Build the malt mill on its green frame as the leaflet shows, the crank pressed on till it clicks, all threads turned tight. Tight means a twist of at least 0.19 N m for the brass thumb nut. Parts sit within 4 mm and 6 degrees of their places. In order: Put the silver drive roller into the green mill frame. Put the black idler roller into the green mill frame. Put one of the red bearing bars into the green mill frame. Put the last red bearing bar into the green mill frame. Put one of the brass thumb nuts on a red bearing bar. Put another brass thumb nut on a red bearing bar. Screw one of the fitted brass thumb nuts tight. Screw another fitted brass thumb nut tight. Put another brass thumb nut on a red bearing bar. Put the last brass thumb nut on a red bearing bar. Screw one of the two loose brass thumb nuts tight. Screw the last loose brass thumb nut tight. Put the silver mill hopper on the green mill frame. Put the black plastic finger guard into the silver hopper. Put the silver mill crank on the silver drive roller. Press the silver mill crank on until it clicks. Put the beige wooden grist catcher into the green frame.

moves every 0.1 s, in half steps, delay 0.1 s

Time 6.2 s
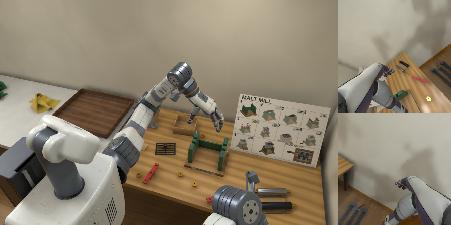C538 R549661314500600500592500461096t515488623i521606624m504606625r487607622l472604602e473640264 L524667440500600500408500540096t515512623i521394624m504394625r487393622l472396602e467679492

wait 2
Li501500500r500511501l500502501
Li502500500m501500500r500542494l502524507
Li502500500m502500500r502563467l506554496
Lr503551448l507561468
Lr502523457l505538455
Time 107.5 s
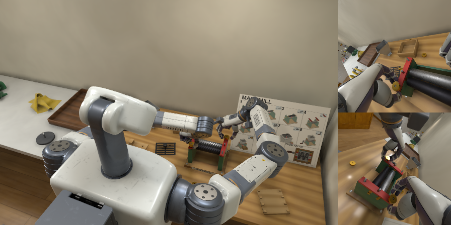C538 R560724481500600500404500529031t515524624i524569625m506570626r490540566l478539560e573669398 L516724471500600500555500416030t515475624i523431625m507431625r490460566l479461559e448669459

hold
hold
Rt500502500i500498500m500497500 Lt500499500i500502500m500502500
Rt500505500i500496500m500494500 Lt500496500i500505500m500504500
Ri500496500
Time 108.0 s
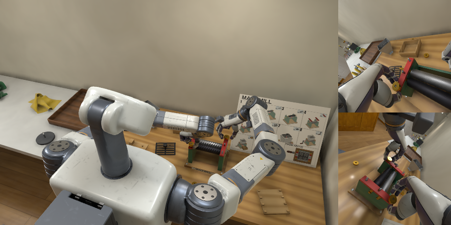C538 R560724481500600500404500528028t515525624i524568625m506568626r490540566l478539560e572669398 L516724471500600500555500417028t515475624i523432625m507432625r490460566l479461559e448669459

Rt500505500i500495500m500494500 Lt500496500i500505500m500504500
Rt500504500i500495500m500494499 Lt500497500i501500500m500504500
Rt500499500i500495500m500499499 Lt500497500m500505500
Rt501506498i499498499m500497498 Lt501496499i500504499m500501499
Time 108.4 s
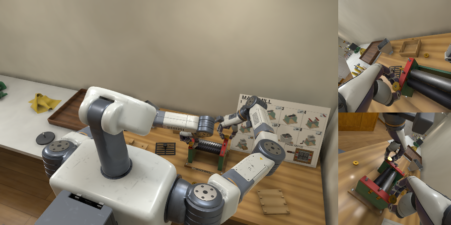C538 R560723481500600500404500528021t515527625i525563626m507564626r490540566l478539560e572669398 L516724471500600500555500417021t515471624i524435626m507436626r490460566l479461559e448669459

Rt501514496i498496498m499493497r500500498l501500498 Lt501490497i499507498m499504498r500499498l500500498
Rt502518495i498494498m499491497r500500497 Lt501490497r500500497l501500497
Rt502514496i499494498m499492497l501500497 Lt501489497i499507498m499506498
R500500500500502500500r500500497 L500500500500502500500t501489497m500506498r500500497l501499497
R500500500500504500500r500500497l501500498 L500500500500504500500t501488497i499508498m500506498r500500497
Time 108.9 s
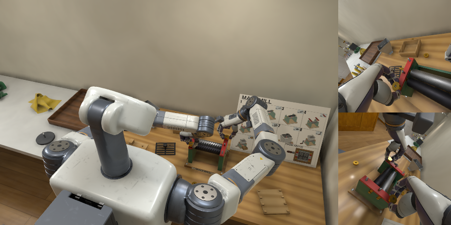C538 R560724481500600500404500528018t515530624i524563625m506563625r490540563l479539557e573669398 L516724471500600500555500417018t515470624i524436625m506436625r490460563l479461557e448669459

R500500500500508500500t501512496l501500498 L500500500500506500500l500500498
R500500500500516500500r500500497l500500498 L502500499500516500500t501487496r500500497l500500498e493482508
R500500500500528500500 L502500499500530500500e484466516
R502500499502554499500m500494498r500501497l500500498 L500500500500554500500t501487496m500506498r500499497l500499498
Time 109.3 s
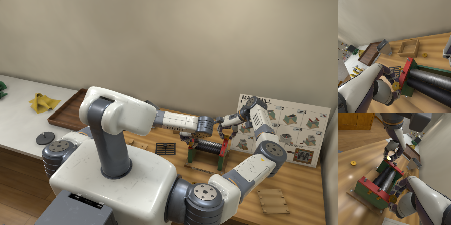C538 R560724481500600500407500536018t515530624i524563625m506562625r490540560l479539554e575669395 L516724471500600500548500412018t515469624i524437625m506436625r490460559l479460554e446665460

R502500499499580498500e552498425 L500500500500580500500t501487496i498508498m500507497l500499498
R502498499500590500500 L500498500500590500500t501486496
R500500500500588500500t500514496i499493498m500492497r499501499l500501499 L500500500500588500500r499499499l500499499
R500500500503582501500t500517495i498491497m500491496l500501499 L500500500499582498500t501485495i499509497l500499499
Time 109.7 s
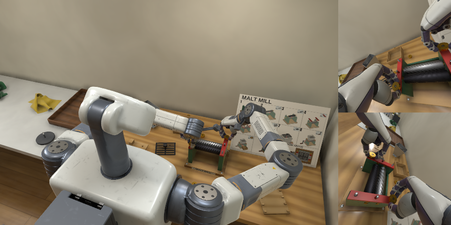C538 R560724481500600499439501579018t515530624i524563625m506563625r490541558l479539553e585668382 L516724471499600500495500400018t515469624i524437625m506437625r490459557l479459552e434661467

R500500500501580502500t501518494m500490496r500501499l500501499 L500500500499578498500m500507497r499499499
R500500500500578500500r500501499l500501499 L500498500500576500500t502484495r500499499e438480516
R500500500500580500500 L500498500500578500500m500508497
R500500500500584500500r500501499l500501499 L500498500500582500500t502483495
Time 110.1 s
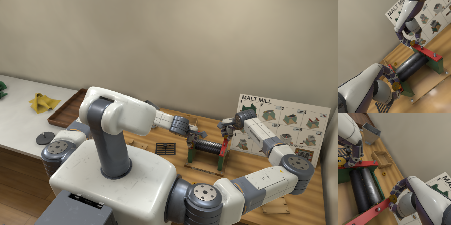C538 R560724481500600500490500599018t514530624i523563625m506562625r490542556l478541551e587665378 L516724471499600500443500418017t514469624i524437625m506437625r490458556l478458551e421658470

R500500500500592500500 L499500498499590498500t502482494i498509497r500499500e449478508
R500498500500590500500 L499500498499590498500
R501498502500580500500 L500500500499580498500
R501498502500572500500 L500500500500570500500
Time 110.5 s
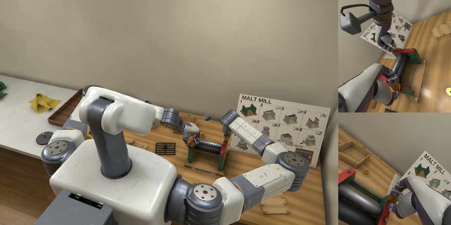C538 R560724480500600500549500587017t515530624i523563625m506562625r490543556l478542551e583668384 L515724471499600500406499466017t514469624i524437625m506436625r490457556l478458551e413653471

R500498500500570500500 L500498500502568499500
R500498500500568500500 L501500502502566499500
R501498502500566500500e462502551 L501500502500566500500
R501500502500568500500 L502498499500570500500e518562492
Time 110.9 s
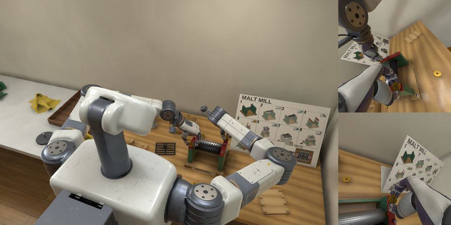C538 R560724481499600500584500554018t514530624i523563625m506562625r490543556l478542551e576670393 L515724471500600501401500512017t515469624i524437625m506437625r490457556l478458551e413657471

R501500502498582501500 L502498499500582500500e537586484
R501498502498594501500 L500500500500594500500
R498498501497582499500 L500500500500584500500
R500500500499556498500 L502498499500560500500
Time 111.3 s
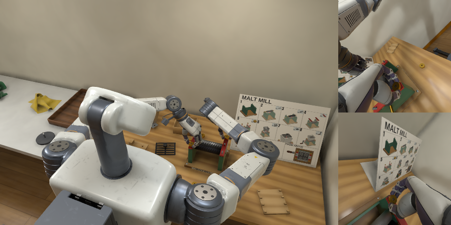C538 R560724481499600500600501498018t514530624i523562625m506562625r490543556l478542551e564672405 L516724471500600500424500565017t515469624i524437625m506437625r490457556l478458551e423669468

R500498500500530500500 L501498497500532500500
hold
hold
hold
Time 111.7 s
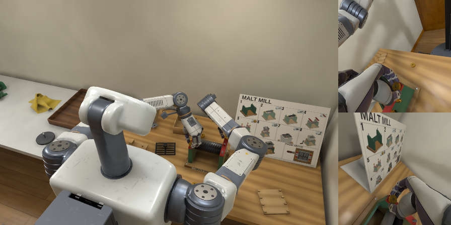C538 R560724481500600500598500479018t514530624i523562625m506562625r490543556l478542551e561672407 L516724471501600500439501579017t515469624i524437625m506437625r490457556l478458551e427669467

hold
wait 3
R500496500500502500500t501511497i500495499m500494498 L502498499500504500500t500489497i499506498m500505498
Rt500502500i500499500m500499500 L502498499500502500500t500498500i500501500m500501500
R500498500500488500500t500498500i500502500m500502500 L500498500500488500500t500502500i500498500m500498500
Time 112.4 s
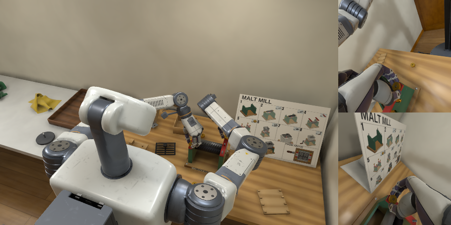C538 R560724481500600500598500478018t514529624i524563625m506563626r490543556l478542551e561672408 L516724471501600500440500580018t515470624i524437625m506437625r490457556l478458551e428669467

R500498500500468500500t500496500i499504500m500504500 L500500500500468500500t500503500i500496500m500496500
R500500500500438500500t500496500i500504500e548490462 L500500500501438502500t500503500i500496500m500496500
R499502498500414500500i500502500m500503500 L497502499501414502500i500497500m500497500
R500502496500408500500t501499500i500502500m500503499r500500503l500499503 L497500499499408498500i500498500m500498500r500501502l500501501
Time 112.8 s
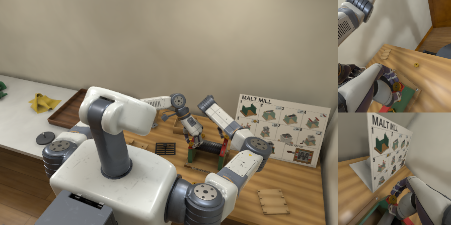C538 R560723481500600500600500509026t514525624i523567625m506567626r490543556l478542551e570671401 L516724471499600501418499557026t515474624i524433625m506433625r490457556l478458551e418668469

R500500496501416502500r500499503 L499500498499416498500t500501500r500503503l500502504
R502500499501422502500i500502500m500502500r500498507l501498506e550486442 L500498500497420499500t500501500i500499500m500499500r500503504l500501503
R502502499500424500500r500499504l501499503 L499500498497422499500r500501506l501501505e480482504
R500502500500424500500r500499503l500500503 L501500497500422500500t500501500m500499500
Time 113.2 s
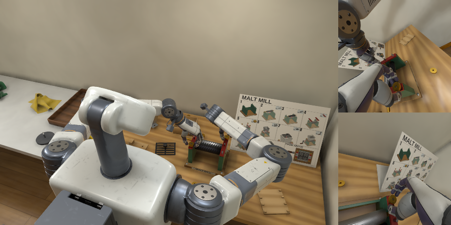C538 R560724481500600500577500564029t514525624i523568625m506569625r490541561l478540556e580668389 L516724471500600500400500502028t515475624i524431625m506432625r490460560l478460554e410664470

R500500500498424501500r500500502l500500502 L500500500500422500500r500501503l500500503
R502500499499418503500 L503498501500418500500r500500502l500500502
R502500499501410502500r500500502e526478460 L501500502500410500500r500500502l500500502
R502500499501412502500r500500502l500500501 L503500501500410500500
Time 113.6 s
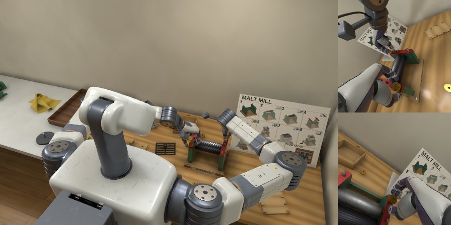C538 R560724480500600499530501595029t514525624i523569625m506570625r490541564l478540558e586666380 L515724471500600500415500448029t515475624i524431625m506431625r490460564l478460558e414666469

R503498501501416502500 L503500501500414500500
R501500502501422502500r500500502 L502502499500420500500r500500501l501501501
R504500503500422500500 L500502500500420500500e566514484
R501500502500422500500l501499501 L500502500500420500500
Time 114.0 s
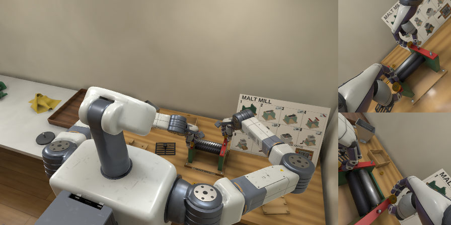C538 R560724480500600499472501596029t514525624i523569625m506570625r490541566l478540559e586665379 L516724471501600500459500409029t515475624i524431625m506431625r490460566l479461560e425671467

R500500500500420500500 L501500502499420503500
R500500500500412500500 L502502499499412503500e578518468
R501500502500402500500 L502502499498402501500e587494468
R498500501501410502500 L500502500498412501500e575476474
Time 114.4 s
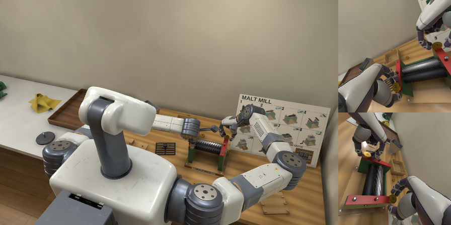C538 R560723480501600499423501564029t514525624i523569625m506570625r490541567l479539560e580668390 L516724471501600500519500402029t515475624i524431625m506431625r490460566l479461560e441673461

R498500501501436502500 L501500502499438503500e554472482
R500500500500464500500 L500500500501466502500
L499498498500486500500
L499500498500496500500
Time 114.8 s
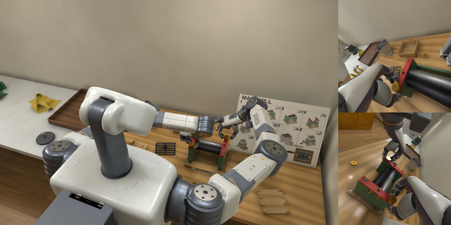C538 R560724481500600500404500528029t514525624i523569625m506570625r490541567l479539560e573668398 L516724471500600500555500417029t515475624i524431625m506431625r490460566l479461560e448670458

R500500500
Rm500498500 Lt500499500i500501500
Rt501504501i500496501m500495500 Lt500495500i500505500m500504500
Rm500495500
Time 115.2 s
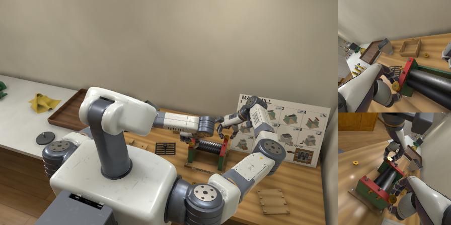C538 R560724481500600500404500528029t514525624i523569625m506569626r490541567l479539560e573668398 L516724471500600500556500417029t515475624i524432625m506431625r490460566l479461560e448670458

Rt500504500i500495500m500495500 Lt500496500i500505500m500504500
Rt500505500i500493500m500495500 Lt500496500i499500500m500504500
Rt500501499i500498499m500499499 Lt500501500i499501500m500499500
Rt501509498i500495499m500496498r500500498l500500499 Lt500493498i499504499m500503499r500500499l500500499
Rt502517495i499492497m500493497r500500497l500500497 L500500500t501486496i499508498m500506498r500500497l500500497
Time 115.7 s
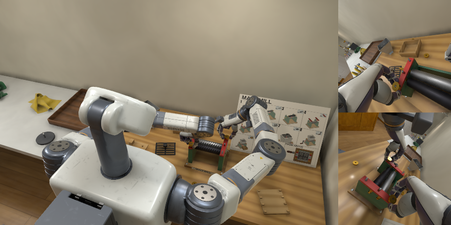C538 R560723481500600500404500528021t515528625i524564626m506564626r490541566l479539560e573668398 L516724471500600500556500417022t515471625i524435626m506434625r490460566l479461560e448670458

Rt502521493i498489496m500491496l501500497 Lt501484495i499509497m499508497l501500497
Rm500491496r500500497 Lt501484495i499510497m499508497r500500497
Ri498489497m500490496r500500497l501501497 L500498500500502500500t501484495r500500497l501499497
R500500500502504499500t503519494i498488497 L500498500500504500500r500500497
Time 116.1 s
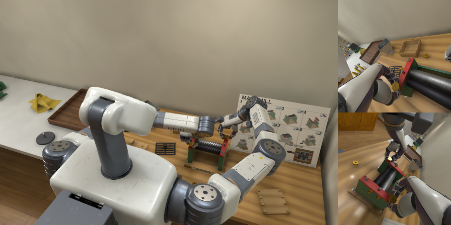C538 R560724481500600500404500528018t515531624i524564625m506563625r491540563l479539557e573668398 L516724471500600500556500417018t515469624i524437625m506436625r490460563l480461557e448670458

R500498500502506499500r500500497l500500498 L500498500500508500500t501483494m500508497r500500497l500500498e496490505
R499498498500516500500r499500497l500500498 L500498500500516500500r500500497l500500498e490480510
R500500500500528500500t503516495i499490497m499492497l500500498 L500498500500528500500i498510497l500500498e484468516
R501500497500550500500t503514496i499491497m499494498r500501497l500501498 L500498500500550500500t501482494r500499498l500499498
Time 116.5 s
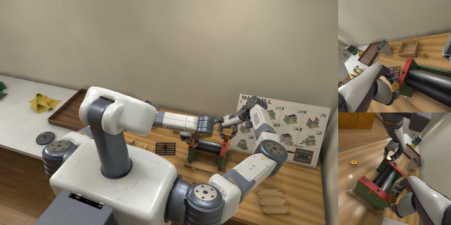C538 R560724481500600500407500536018t514531624i524564626m506563625r490540559l479540553e576668395 L516724471500600500548500412017t515469624i524437625m505436625r491460559l479461554e446666460

R501500497500578500500r500501498 L500498500500576500500e441466533
R499500498500592500500l500501499 L497498499500590500500
R499500498500588500500t503516495i498490497m500493497r500501499l500501499 L497498499500588500500r499499499l500499499
R500500500500582500500t503518495i498489497m500492497 L498498501500582500500
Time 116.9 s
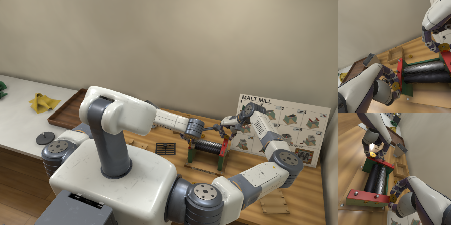C538 R560724480501600499438501578018t515530624i524564626m505563625r490541557l479541552e585667382 L516724471499600500497500400017t515469624i524437625m505436625r491459558l479460552e434661466

R500500500500580500500t503520493i498488496m500491496r500501499l500501499 L498498501499580498500
R499500498502578499500r499501499e510490485 L498498501499578498500r500499499l500499499
R497500499502576499500i497488496 L498498501500576500500
R498500501501584502500 L498498501500582500500
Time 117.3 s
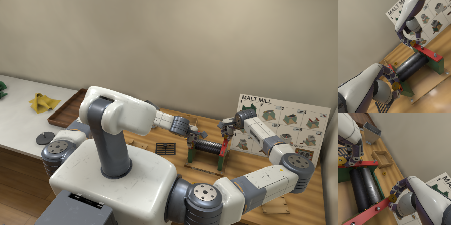C538 R560724480501600499489501599017t515531624i525563626m506562625r490542556l478542551e587665378 L516724471500600500444500417017t515469624i524437625m505436625r490458557l478458551e421659470

R498500501501590502500 L498498501500590500500e449480508
R498498501500590500500 L498498501499588498500
R498498501499582498500 L499498503499578498500
R498498501499574498500 L499498503499572498500
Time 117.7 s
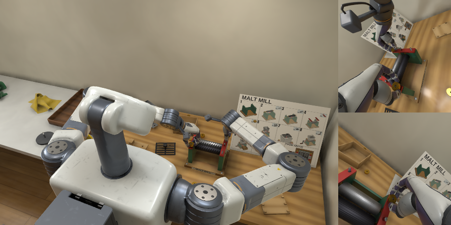C538 R560724480500600500548500588017t514531624i524563626m506562625r490542556l478542551e583667384 L515724471499600500407499464017t515469624i524437625m505436625r490458556l478458551e412655471

R498498501500568500500 L501498502500568500500
R499500503498568501500e465504549 L502498503500566500500
R499500503498568501500t505520494m500492497r500501500 L502498503499566498500e511544496
R499498503497570499500 L502498503497568499500e517572490
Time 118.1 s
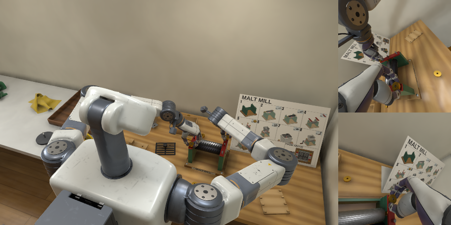C538 R560724480499600500583500555017t514530624i524563626m506562625r490542556l478542551e577669393 L515724471499600501401499512017t515469624i524437625m505436625r490458556l478458551e413658471

R499498503497580499500 L502498503498580501500e539582483
R499500503498594501500 L502498503498594501500
R499500503498584501500 L501498502497584499500
R498500501498562501500 L503498501497560499500
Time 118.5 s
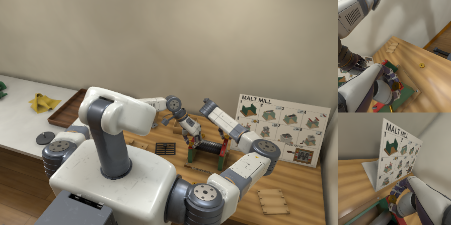C538 R560724481499600501600501500017t515530624i524562625m506562625r490543556l478542551e565671405 L515724471500600501424499565017t516469624i524436625m505436625r490458556l478458551e423670467

R499498498497534499500 L502498499500532500500
L502498499500514500500t499483495i498511497r500499499
hold
Ri498490497m500492497
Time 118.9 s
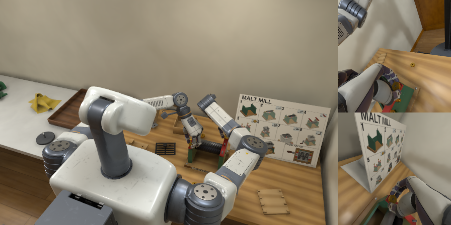C538 R560724481500600500598500479017t516530624i524562625m506562625r490543556l478542551e561672407 L515724471501600500439500579017t515469624i524436626m506436625r490458556l478458551e427670466

Rt502513496i499493498m500495498 Lt500484495i498510497
R500500500500502500500t501506498i499497499m500498499 Lt500493498i499504499m500503499
R500500500500504500500t500499500i500500499m500501500 L503498501500502500500t500501500i500499500m500499500
R500500500500494500500t500498500i500502500m500502500 L503498501500492500500t500502500i500497500m500497500
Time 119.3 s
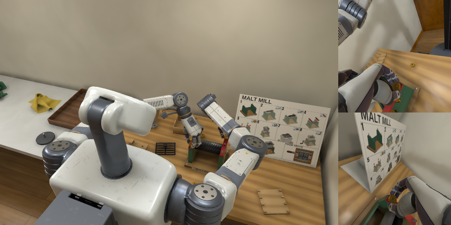C538 R560724481500600500598500478019t516529624i524563626m506563625r490543556l478542551e561672408 L515724471501600500439500580018t515470624i524436626m506436625r490457556l478458551e428670466

R500500500500476500500t500496500i500504500m500504500 L500500500498476501500t500504500i500496500m500496500
R500500500500446500500t500495500i500505500m500506500r500499502l500499501 L497500499498448501500t500503500i500496500
R500500500500418500500r500498506l501498505e561488450 L497500499501420502500t500503500i500496500r500500501e428488515
R501500497500408500500t500498500m501502500r500499504l500498504 L499500498500408500500t500502500i500498500r500501502l500501501
